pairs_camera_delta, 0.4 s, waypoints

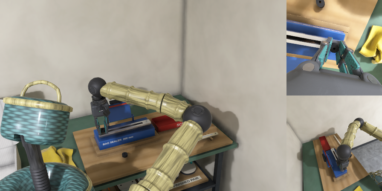R -203 164 1471, 3 88 47, -96 16 -24, 23. Camera 1777, -3 -88 -47

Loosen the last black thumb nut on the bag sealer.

position x=+0 y=-1 z=+0 rotation rx=+0.0 ry=-0.5 rz=-0.2 grip=+13
